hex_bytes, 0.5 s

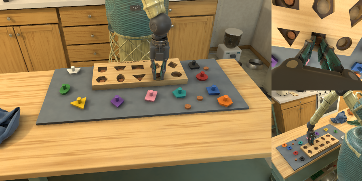R 87 583 902, 0 100 0, 100 0 -5, 19. Base. Camera 645, -1 60 80, 100 2 0

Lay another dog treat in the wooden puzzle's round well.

800800800800800800B7F800800800
